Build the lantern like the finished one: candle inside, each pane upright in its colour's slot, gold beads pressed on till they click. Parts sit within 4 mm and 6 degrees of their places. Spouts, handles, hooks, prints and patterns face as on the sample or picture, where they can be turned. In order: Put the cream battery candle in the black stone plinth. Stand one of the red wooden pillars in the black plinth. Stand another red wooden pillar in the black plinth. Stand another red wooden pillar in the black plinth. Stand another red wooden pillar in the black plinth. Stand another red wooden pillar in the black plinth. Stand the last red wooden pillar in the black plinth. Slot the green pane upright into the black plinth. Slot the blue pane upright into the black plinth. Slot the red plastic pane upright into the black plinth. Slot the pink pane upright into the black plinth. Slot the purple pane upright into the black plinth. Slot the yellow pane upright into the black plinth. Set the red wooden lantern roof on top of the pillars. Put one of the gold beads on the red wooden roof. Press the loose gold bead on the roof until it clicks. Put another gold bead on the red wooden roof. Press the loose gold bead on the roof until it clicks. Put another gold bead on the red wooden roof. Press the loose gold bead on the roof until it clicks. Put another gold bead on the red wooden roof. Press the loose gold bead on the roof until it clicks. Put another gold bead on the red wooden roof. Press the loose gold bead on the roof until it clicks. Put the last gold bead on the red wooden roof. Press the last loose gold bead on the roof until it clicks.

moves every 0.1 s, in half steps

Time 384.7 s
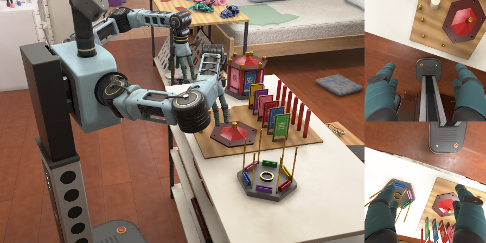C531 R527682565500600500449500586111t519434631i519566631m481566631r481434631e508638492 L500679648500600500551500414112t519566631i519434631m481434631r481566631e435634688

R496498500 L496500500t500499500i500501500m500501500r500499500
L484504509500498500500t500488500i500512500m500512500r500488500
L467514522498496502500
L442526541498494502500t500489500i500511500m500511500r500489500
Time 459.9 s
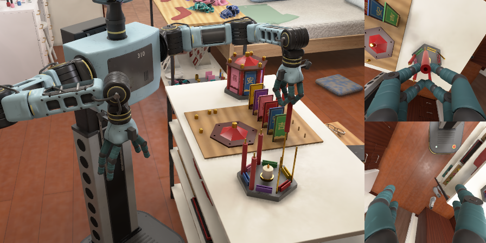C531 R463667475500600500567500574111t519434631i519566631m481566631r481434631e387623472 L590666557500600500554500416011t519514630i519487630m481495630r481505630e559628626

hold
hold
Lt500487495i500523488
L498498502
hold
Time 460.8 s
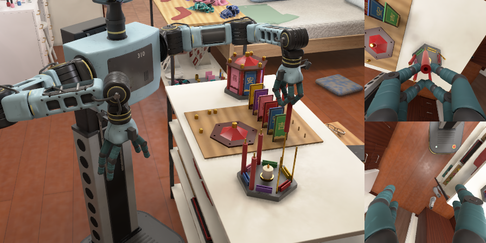C531 R463667475500600500567500574111t519434631i519566631m481566631r481434631e387623472 L590666558500600500554500416011t519514630i519487630m481495630r481505630e559628627

L496506504
L498508502
L498512502
L498512502
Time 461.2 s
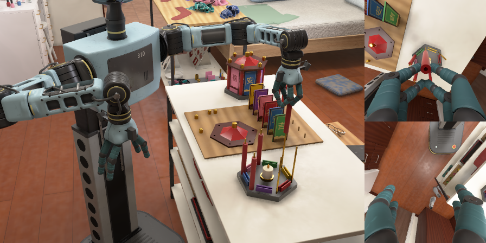C531 R463667475500600500567500574111t519434631i519566631m481566631r481434631e387623472 L590668558500600500554500416011t519514630i519487630m481495630r481505630e559629627

L498512502
L498512502
L498510502
hold
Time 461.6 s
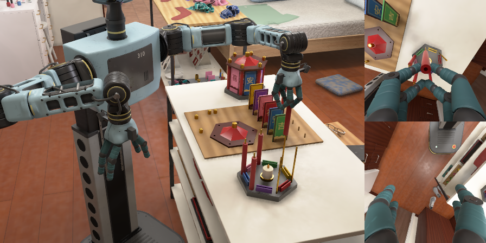C531 R463667475500600500567500574111t519434631i519566631m481566631r481434631e387623472 L590670558500600500554500416011t519514630i519487630m481495630r481505630e559630627

hold
hold
hold
L498518502e500500500
L498542502
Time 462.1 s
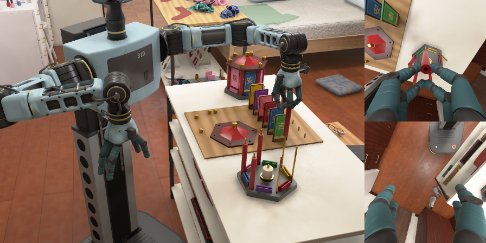C531 R463667475500600500567500574111t519434631i519566631m481566631r481434631e387623472 L590671558500600500554500416011t519514630i519487630m481495630r481505630e559630627

L500572500
L500594500
L500612500
L498620502
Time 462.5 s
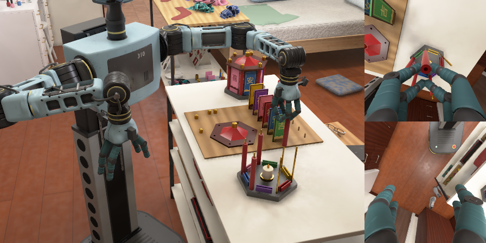C531 R463667475500600500567500574111t519434631i519566631m481566631r481434631e387623472 L590684558500600500554500416011t519514630i519487630m481495630r481505630e559634628

L498616502
L498604502
L498584502
L498562502
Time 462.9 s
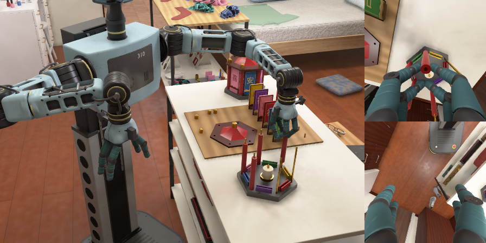C531 R463667475500600500567500574111t519434631i519566631m481566631r481434631e387623472 L590702558500600500554500416011t519514630i519487630m481495630r481505630e559640628

L498542502
L498526500
hold
hold
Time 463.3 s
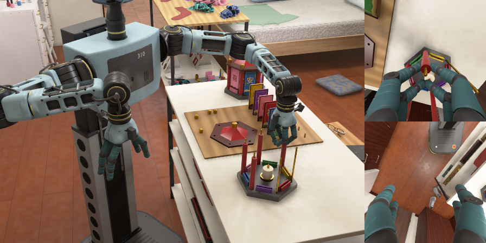C531 R463667475500600500567500574111t519434631i519566631m481566631r481434631e387623472 L590707558500600500554500416011t519514630i519487630m481495630r481505630e559642628

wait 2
Lt500493498i500512495m500511495r500489495
Lt500501500i500501500m500501500r500501500
Lt500502500i500498500m500498500r500502500
Lt500504500i500496500m500496500r500504500
Lt500508500i500492500m500486500r500513500
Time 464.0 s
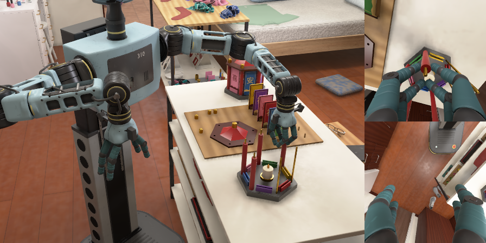C531 R463667475500600500567500574111t519434631i519566631m481566631r481434631e387623472 L590707558500600500554500416016t519517630i519485631m481493631r481508631e559642627

Lt500509500i500490500m500486500r500513500
Lt500504500i500495500m500488500
Lt500500501r500506500
hold
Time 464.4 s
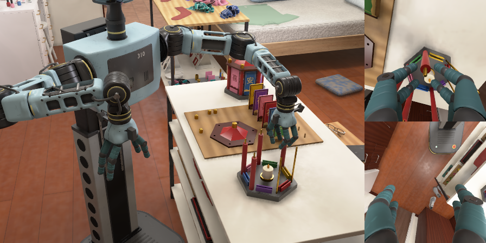C531 R463667475500600500567500574111t519434631i519566631m481566631r481434631e387623472 L590708558500600500554500416030t519524631i519478631m481479631r481520631e559642628

hold
L498486502
L498462502
L501432512
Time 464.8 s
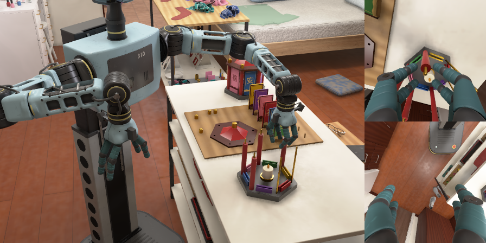C531 R463667475500600500567500574111t519434631i519566631m481566631r481434631e387623472 L590706558500600500554500416028t519522631i519478631m481478631r481521631e559641628

L505406530500500498500
L511404560502500498500
L518420593
L524448621502498498500
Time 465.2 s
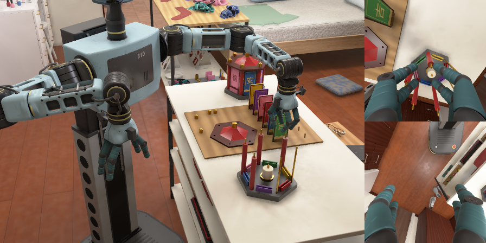C531 R463667475500600500567500574111t519434631i519566631m481566631r481434631e387623472 L592692565501600500554499416028t519522631i519478631m481478631r481521631e558637635

L528474637502498498500
L531492645504498498500
L531504647
L531510645504498498500
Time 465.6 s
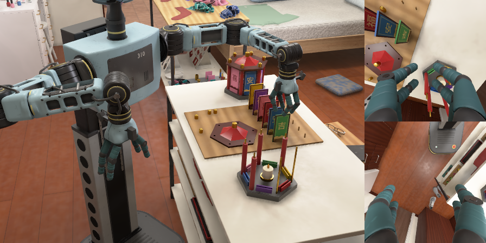C531 R463667475500600500567500574111t519434631i519566631m481566631r481434631e387623472 L597689587503600501555499416028t519522631i519478631m481478631r481521631e553636651

L531514645
L531514645
L529514647502498498500
L529514647504498496500
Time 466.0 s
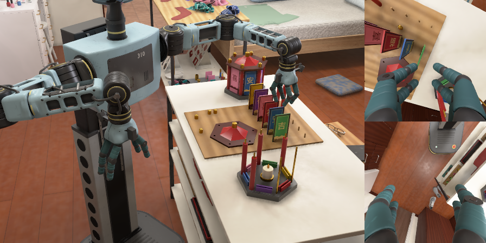C531 R463667475500600500567500574111t519434631i519566631m481566631r481434631e387623472 L602692610503600502555500417028t519522631i519478631m481478631r481521631e546635664

L529512645
L529512645
L531512643504498498500
L531514645504498496500e468500534
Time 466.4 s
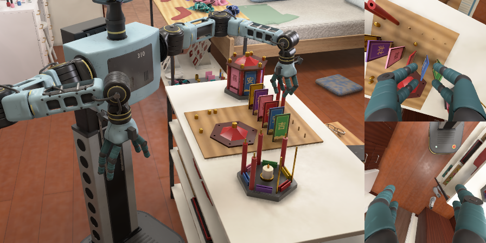C531 R463667475500600500567500574111t519434631i519566631m481566631r481434631e387623472 L607694633505600503556500417028t519522631i519478631m481478631r481521631e539634672

L531514645e473502527
L529516643502498496500e479502521
L529518641502498496500e487502515
L526522629
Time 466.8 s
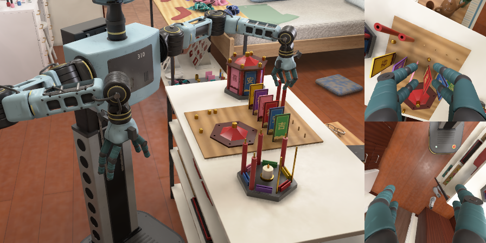C531 R463667475500600500567500574111t519434631i519566631m481566631r481434631e387624472 L611696653506600504557499418028t519522631i519478631m481478631r481521631e535635675

L521524609
L516524581
L508522552
L503520528
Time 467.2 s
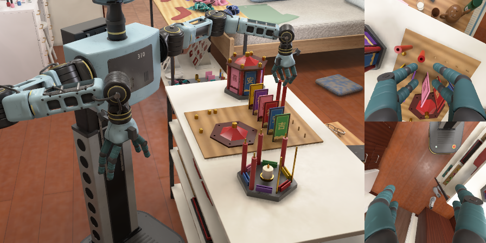C531 R463667475500600500567500574111t519434631i519566631m481566631r481434631e387624472 L615701670507600504557499418028t519522631i519478631m481478631r481521631e536635675

L501514512
L498508502
hold
hold
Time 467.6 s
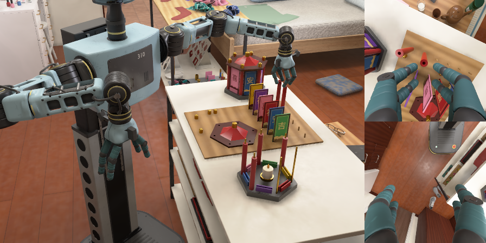C531 R463667475500600500567500574111t519434631i519566631m481566631r481434631e387624472 L615703672507600504557500418028t519522631i519478631m481478631r481521631e536635674

hold
L498498500
hold
L496508502
L494526506
L494540508
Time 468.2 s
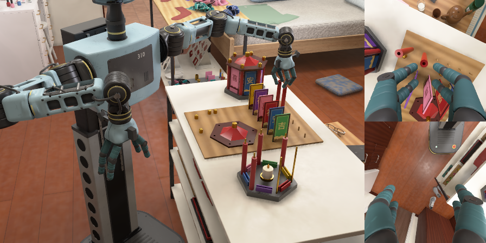C531 R463667475500600500567500574111t519434631i519566631m481566631r481434631e387624472 L615704672507600504557500418028t519522631i519478631m481478631r481521631e536635674

L494542506
L496534502
L496524500
L498514500
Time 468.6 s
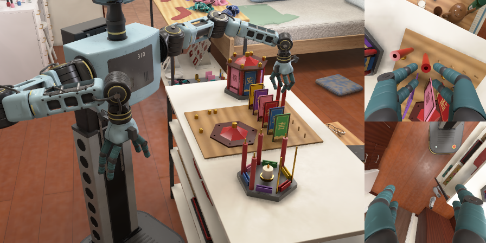C531 R463667475500600500567500574111t519434631i519566631m481566631r481434631e387624472 L615711673507600504557500418028t519522631i519478631m481478631r481521631e537636673

hold
hold
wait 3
L496498498
hold
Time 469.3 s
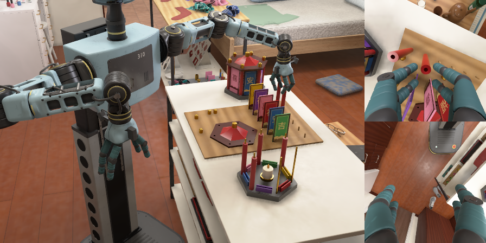C531 R463667475500600500567500574111t519434631i519566631m481566631r481434631e387624472 L615712673507600504557500418028t519522631i519478631m481478631r481521631e537636673

L496498498
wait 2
L496498498t499494499i500504500m500504500r500496500
L496500496
Lm500504500r500496500
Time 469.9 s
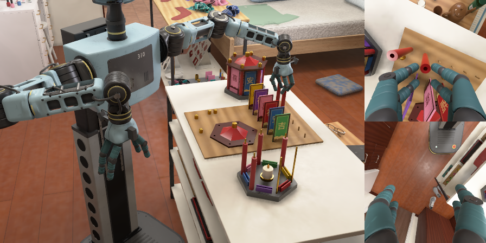C531 R463667475500600500567500574111t519434631i519566631m481566631r481434631e387624472 L615712672507600504557500418021t518518631i519481631m481481631r481519631e537636673

Lt500496500i500504500m500504500r500496500
Lt500496500i500504500m500504500r500496500
Lm500504500r500496500
Lt500496500i500504500m500504500r500496500
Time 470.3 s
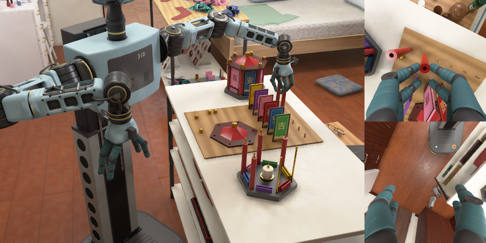C531 R463667475500600500567500574111t519434631i519566631m481566631r481434631e387624472 L615712672507600504557500418015t518514631i519484631m481485631r481515631e537636673

Lt500501500i500499500m500504500r500496500
Lm500504500r500496500
Lm500504500r500496500
Lm500504500r500496500
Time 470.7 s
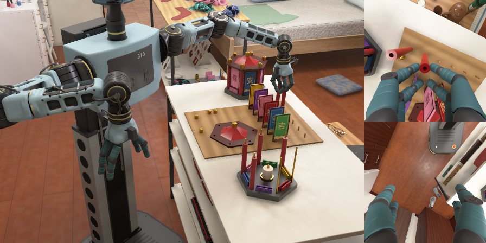C531 R463667475500600500567500574111t519434631i519566631m481566631r481434631e387624472 L615712672507600504557500418016t518515631i519483631m481489631r481511631e537636673

Lm500504500r500496500
Lm500504500r500496500
Lt500495498i500508497m500507497r500493497
Lt500496500i500504500m500504500r500496500
Lt500499500i500501500
Lt500496499i500507498m500508497r500492497
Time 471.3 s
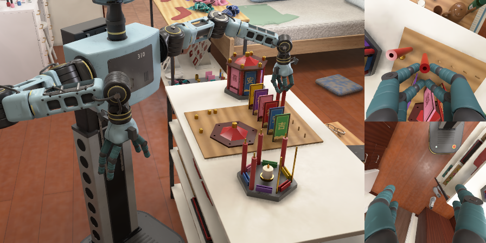C531 R463667475500600500567500574111t519434631i519566631m481566631r481434631e387624472 L615712672507600504557500418014t518514631i519484631m481493631r481507631e537636673

L496494500t500490496i500517493m500517491r500483491
L498472500t500486493i500523489m500523486r500477486
L498444500
L496408498502502500500t500485493i500523489m500523486r500477486
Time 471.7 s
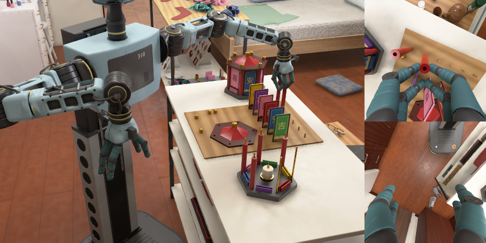C531 R463667475500600500567500574111t519434631i519566631m481566631r481434631e387624472 L615707672507600505557500418011t518512630i519485630m481495631r481505631e536636674

L496380490500504500500t500486494
L490370466500510500500
L487372441500514500500
L482392409500516500500
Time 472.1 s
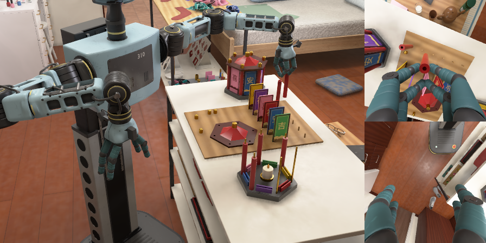C531 R463667475500600500567500574111t519434631i519566631m481566631r481434631e387624472 L614688666508600504552499415011t518512630i519486630m481495631r481505631e534634676

L479414387502518500500
L476438369500518500500
L473454357500518502500
L473466351500518502500
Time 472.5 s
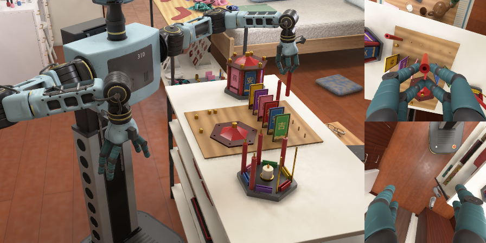C531 R463667475500600500567500574111t519434631i519566631m481566631r481434631e387624472 L611678649509600504545500411011t518512630i519486630m481495631r481505631e536633675

L473474349500518502500
L473476349500518500500
L473478351498518500500e546500448
Re500494502 L473478351498518500500e549494442
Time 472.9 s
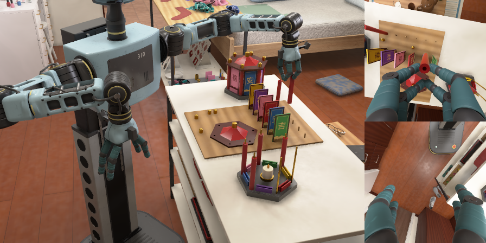C531 R463667475500600500567500574111t519434631i519566631m481566631r481434631e387623472 L607674622509600504535500406011t518512630i519486630m481495631r481505631e542634668

L471478351498518500500
L473476351498518500500
L473476351500518500500
L473476351500518500500
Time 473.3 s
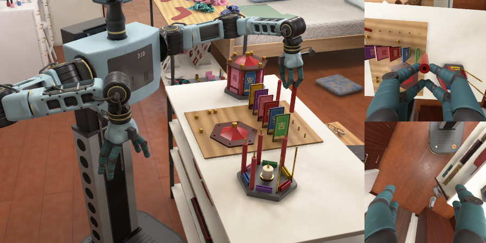C531 R463667475500600500567500574111t519434631i519566631m481566631r481434631e387623472 L603671598509600503526501403011t518512630i519486630m481495631r481505631e550633657

L473476351500518500500
L473476351498518500500
L473478353498518500500
L473478353498518500500e524482381
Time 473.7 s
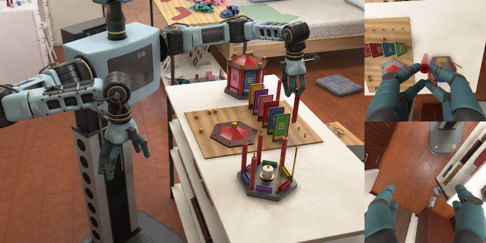C531 R463667475500600500567500574111t519434631i519566631m481566631r481434631e387623472 L600667575508600502516501401011t518512630i519486630m481495631r481505631e557631640

L473478353498518500500e516478377
L473480353498518498500
L473482357498516498500
L476492373498512498500
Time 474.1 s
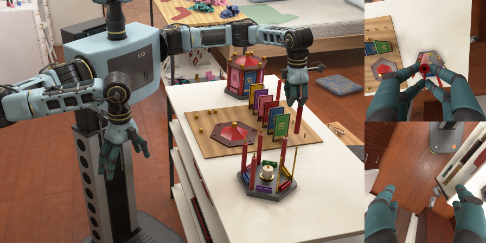C531 R463667475500600500567500574111t519434631i519566631m481566631r481434631e387623472 L596665551508600501507500400011t518512630i519486630m481495631r481505631e559628621

L479498393
L485506427
L490512454
L495512480
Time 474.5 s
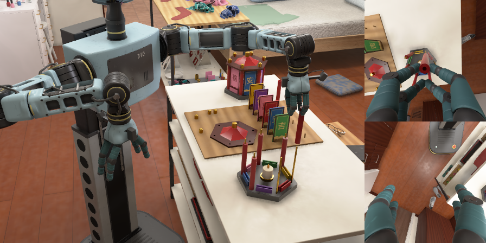C531 R463667475500600500567500574111t519434631i519566631m481566631r481434631e387623472 L594666539509600501505500400011t518512630i519486630m481495631r481505631e557627607

L500510494
L500506500
hold
hold
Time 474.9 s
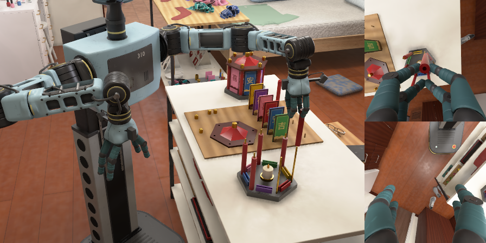C531 R463667475500600500567500574111t519434631i519566631m481566631r481434631e387623472 L594667538509600500505500400011t518512630i519486630m481495631r481505631e557628606

hold
hold
hold
L498500504
L500500506
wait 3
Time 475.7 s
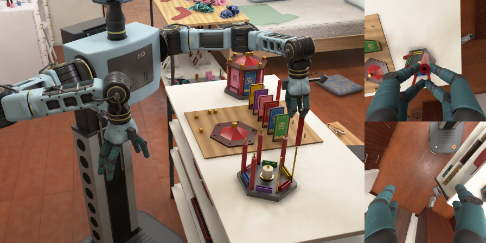C531 R463667475500600500567500574111t519434631i519566631m481566631r481434631e387623472 L594667539509600500505500400011t518512630i519486630m481495631r481505631e557628607

hold
L496500506
L496502510
L496504510
L498506508
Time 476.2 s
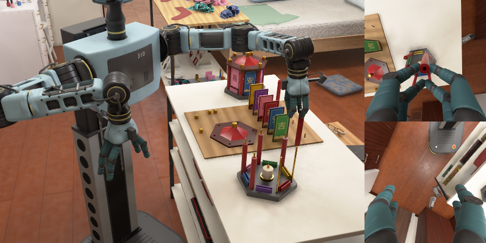C531 R463667475500600500567500574111t519434631i519566631m481566631r481434631e387623472 L594667539509600500505500400011t518512630i519486630m481495631r481505631e557628608

L498508504t500487495i500524488
L498510502
L498512502
L498512502
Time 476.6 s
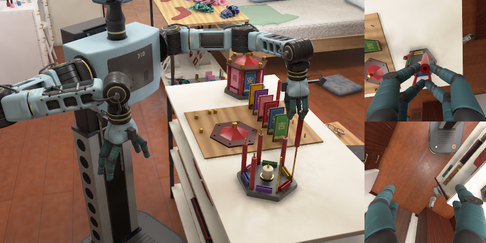C531 R463667475500600500567500574111t519434631i519566631m481566631r481434631e387623472 L594669540509600500505500400011t518513630i519486630m481495631r481505631e558629608

L498512502500502500500
L498512502
L500498502500500500500
L500498502
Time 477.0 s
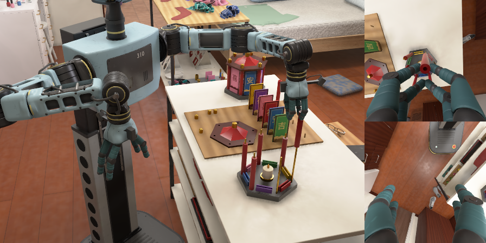C531 R462667475500600500567500574111t519434631i519566631m481566631r481434631e387623472 L594669540509600500504500400011t518513630i519486630m481495631r481505631e558629608

hold
hold
hold
hold
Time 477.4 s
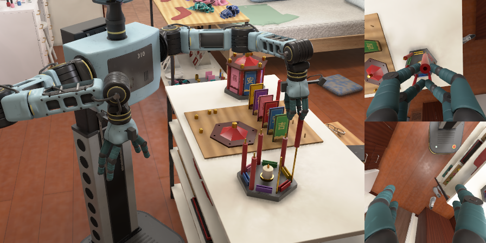C531 R463667475500600500567500574111t519434631i519566631m481566631r481434631e387623472 L594669540509600500504500400011t518513630i519486630m481495631r481505631e558629608

L498494502
L500488502
L500486502
L498486502i500522489
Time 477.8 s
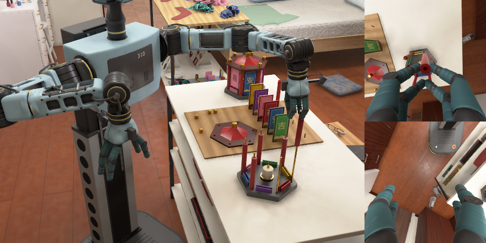C531 R463667475500600500567500574111t519434631i519566631m481566631r481434631e387623472 L594668540509600500504500400011t518513630i519486630m481495631r481505631e558629608

hold
hold
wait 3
L498500500
L496502496
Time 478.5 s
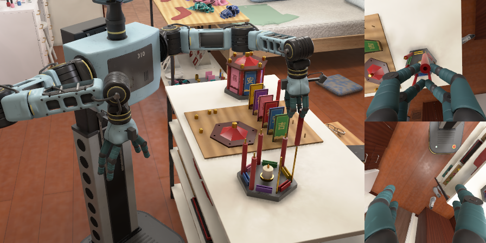C531 R463667475500600500567500574111t519434631i519566631m481566631r481434631e387623472 L594667539509600500504500400011t518513630i519486630m481495631r481505631e557628608

L496504496
L498504498
L498506500
L498508502
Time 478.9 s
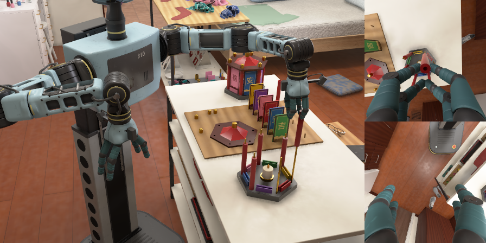C531 R463667475500600500567500574111t519434631i519566631m481566631r481434631e387623472 L594668539509600500504500400011t518513630i519486630m481495631r481505631e557628607

L498508502
L498510504
L498510502
L498510502
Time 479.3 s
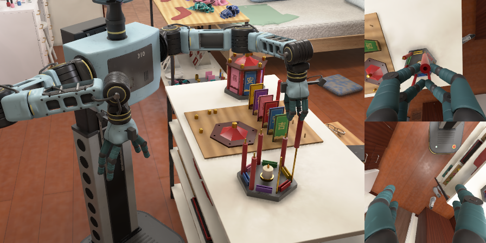C531 R463667475500600500567500574111t519434631i519566631m481566631r481434631e387623472 L594670539509600500504500400011t518513630i519486630m481495631r481505631e557629608

hold
hold
hold
hold
L500518504
